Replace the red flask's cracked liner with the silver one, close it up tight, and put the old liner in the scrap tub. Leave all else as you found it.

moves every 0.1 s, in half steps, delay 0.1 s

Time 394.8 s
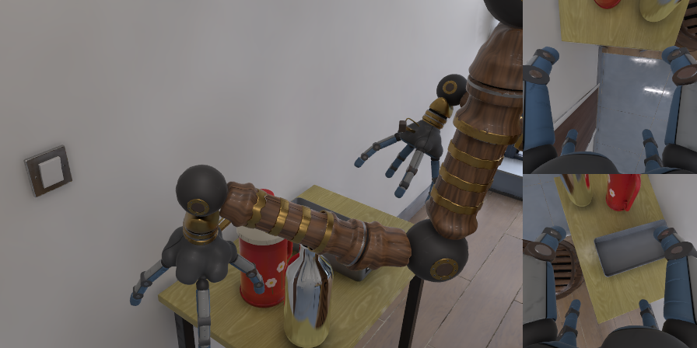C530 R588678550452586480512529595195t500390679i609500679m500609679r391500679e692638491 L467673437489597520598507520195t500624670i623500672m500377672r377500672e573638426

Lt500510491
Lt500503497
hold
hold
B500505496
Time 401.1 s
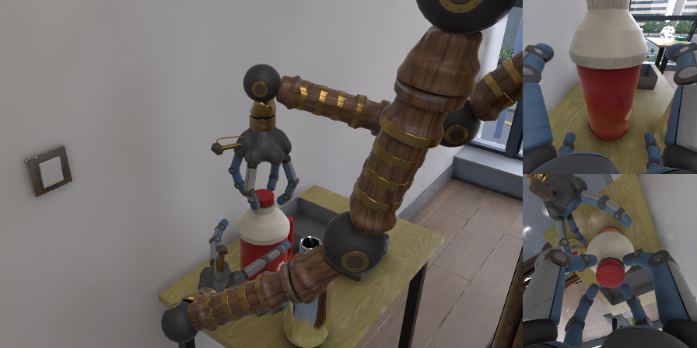C530 R498665514500600500542500591062t500459679i541500679m500541679r459500679e601611500 L493711504551517585567430474195t500624670i624500670m500376670r376500670e539635429

Rt500512500i487500500m500487500r513500500 L531524547t500488508i488500508m500512508r513500508
Rt500503499i494500498m500494498r506500498 L525518536t500490506i488500507m500512507r512500506
R503496500t500514492i478500488m500478488r521500488 L518512524t500491504i488500505m500512505r512500504
R503486500t500525485i462500476m500462476r537500476 L510504513t500493502i488500502m500512502r511500502
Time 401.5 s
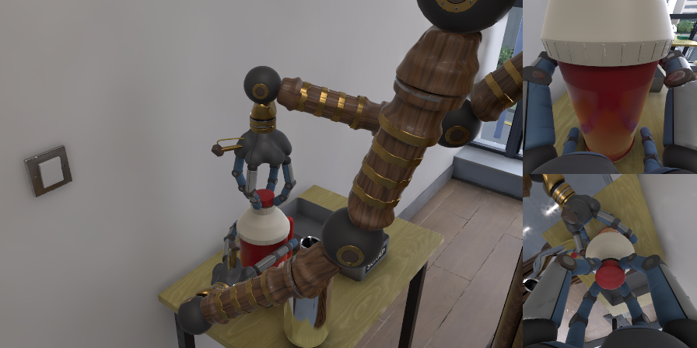C530 R499665514500600500542500591050t500465679i535500679m500534679r466500679e601611500 L498715513550517585567430474195t500611678i610500678m500390678r391500678e539635432

R504468499t500531482i456500471m500456471r543500472 Lt500495501i489500501m500511501r511500501
R512454503500504500500m500457472 Lt500495500i488500500m500512500r512500500
R524454512500508500500 L503498498t500494500i488500500m500512500r511500500
R548480526500512500500 Lt500491500i501500500m500498500r501500500
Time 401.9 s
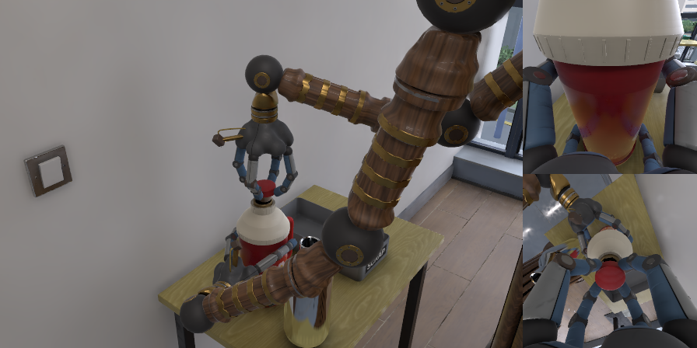C530 R501657515500600500544500590047t500466678i534500678m500534678r467500678e602611500 L498716513550517585567430475181t500603679i597500679m501402678r403501679e539635432

R573512539500518500500 Lt500490500r498499500
R584534547500520500500
R584544547499518498500 Lt500492502i476500502m499525502r524499502
R581550546499516498500 Lt500477503i454500500m499547501r544500500
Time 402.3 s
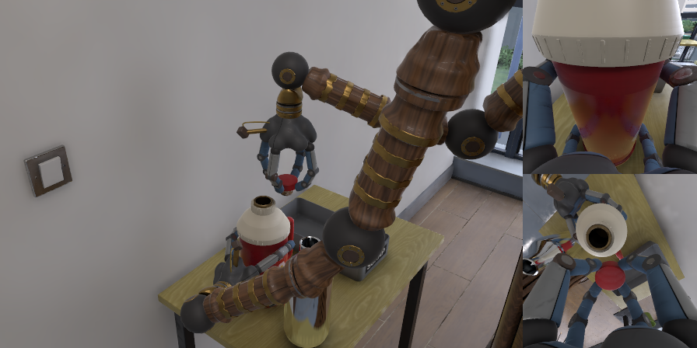C530 R518663525499600500556501583047t500466678i534500678m500534678r467500678e616621501 L498715513550517585567430475174t500595679i597499679m501401679r405500679e539635432

R580552545502516499500 Lt500464502i439501495m499561496r559499495
R580554545502518499500 Lt500464501i446506495m496556496r555495495
R580552545502518499500 Lt500464501i449510495m492552496r551490495
R580552545500516500500 Li449513495m489551496r550489495
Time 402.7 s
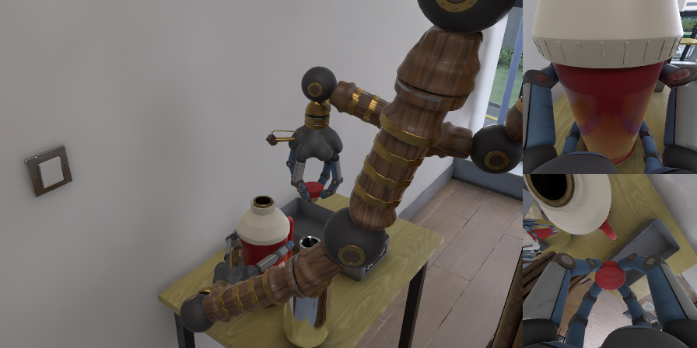C530 R535675535499600500567500574047t500466678i534500678m500534678r467500678e630628499 L498715513550518585568431475164t500593680i590493679m506409679r412507680e540635432

R581552546500516500500 Li449515495m488552496r549488495
R580554545502518499500 Lt500466501i449516495r549487495
R580552545502518499500 Lt500467501i449518495m487552496r549486495
R580552545500516500500 Li449519495m486552496r549485495
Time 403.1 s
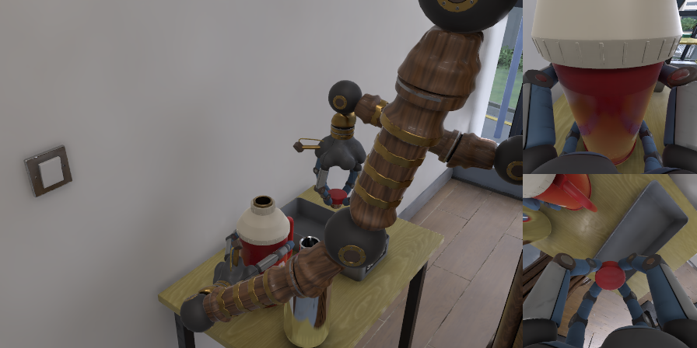C530 R552687546500600500576500565047t500466678i534500678m500534678r467500678e643633495 L498715513550518585568431475164t500593680i590494679m506409679r412507680e539635432

R580552545500516500500 Li449521495m485552496
R580552545502516499500 Li449522495r549484495
R578552546502518499500 Li449524495m484551496r550483495
R580552545500518500500 Li449525494m483551496r550482495
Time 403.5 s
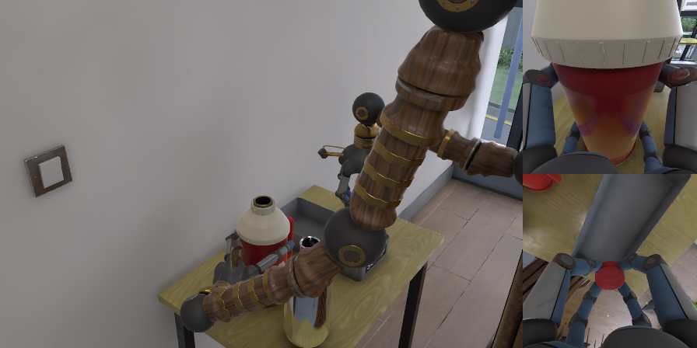C530 R570699556500600500584500554047t500466678i534500678m500534678r467500678e652636492 L498715513550518585568431475165t500593680i590494680m506409679r412506680e539635432

R580552545500516500500 Lt501467501i450526494m482551496r550481494
R580552545502516499500 Lt501467501i450527494r550480494
R580552545503518500500 Lt501467501i450529494m481551496
R579554543503518500500 Lt501466501i450530493m480550496r551479494
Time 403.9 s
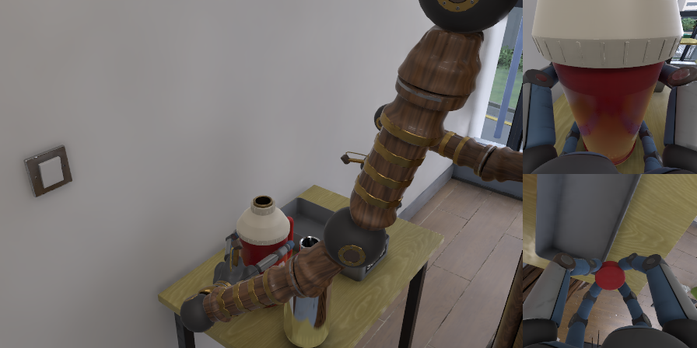C530 R587711567500600500591500542047t500466678i534500678m500534678r467500678e658637490 L498715513550518585568431475165t500594680i590495680m506409679r412506680e539635432

R577554544502518499500
R572560541500518500500 L504498499502500499500t501466501i450532493m479550496r551477493
R561564534501516502500
R539560521503512500500 Lt501467501m477550496r551476493
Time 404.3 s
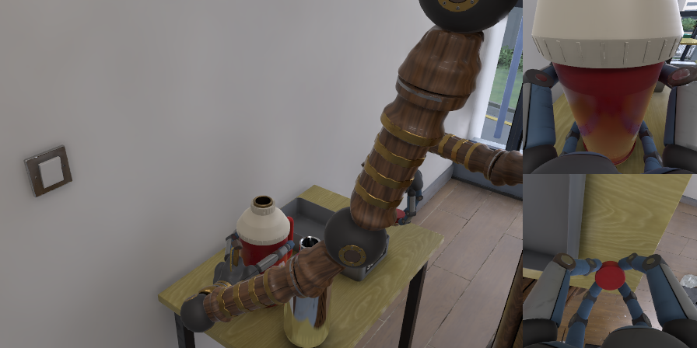C530 R603725576500600499595501530047t500466678i534500678m500534678r467500678e661637491 L498715513550518585568431475165t500593680i590495680m506409679r412506680e539635432

R517552509502506499500t500523488i466500481m501466481r532500482 Lt501467501m476550495
R506536501t500508496i487500495m500488495r512500495 Lt501467501i451532493r552475493
R502518499t500499500i501500500m500501500r499500500 Lt501467501m475551495
R500506500t500499500 Lt501467501m474551495r552474492
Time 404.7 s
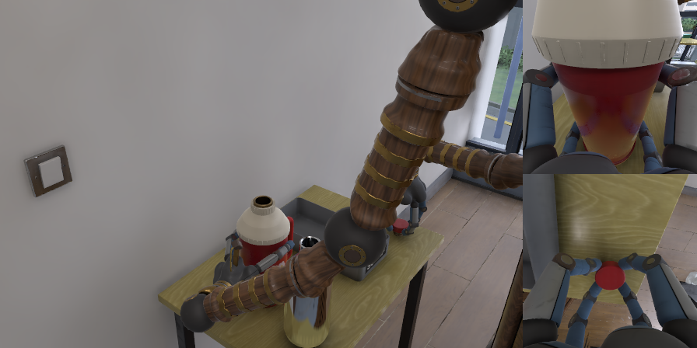C530 R605734577500600500596500527050t500465678i536500679m500535679r466500678e660637493 L498715513550518585568431475165t500593680i590495680m506409679r412506680e540635432

Rt500499500i501500500m500501500r499500500 Lt501467501r552473492
R502500499t500498500i501500500m500501500r499500500 Lt502467501m473551494
Rt500494500i505500500m500506500r494500500 Lt502467501m472551494r552472492
Rt500487500i513500500m500513500r486500500 Lt502467501
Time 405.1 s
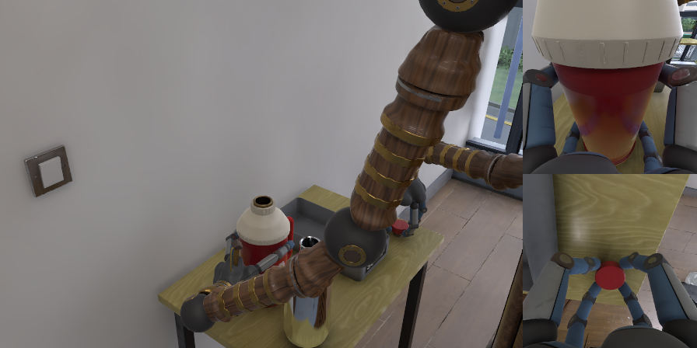C530 R605734577500600500596500527056t500462678i538500679m500538679r463500679e660637493 L498715513550518585568431475165t500593680i590495680m506408679r412505680e539635432

Rt500490500r488500500 Lt502467501m471552494r552471492
Ri507500500m500507500 Lt502467501m470552494
Lt502467501r552470492
R502490499 Lt502467501i452533493m469552493
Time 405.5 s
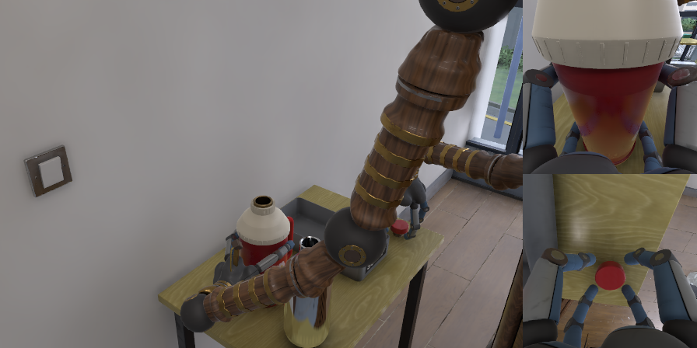C530 R605734577500600500596500527077t500452678i549500679m500548679r451500679e660637493 L498715513550518585568431475165t500593680i590494680m506408679r412505680e540635432

R502474499 Lt502467501m468552493r552469491
R494452495t500497501i503500500m500503500r497500501 Lt502467501
R479432486 Lt502467501r552468491
R459424473500498500500r498500500 Lt502467501m467553493
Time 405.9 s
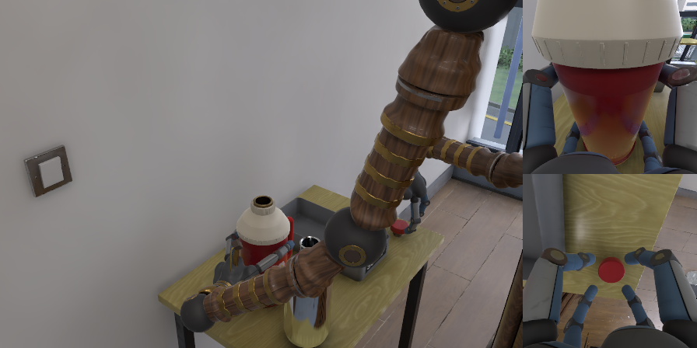C530 R602724576500600500596500527081t500450679i551500679m500550679r449500679e661637491 L498715513550518585568431475165t500593680i590494680m506408679r412505680e539635432

R441430462500496500500t500499500 Lt502467501
R427436458500496500500 Lt502467501
R422438454497496500500 Lt502467501
R421440453497496500500 Lt502467501
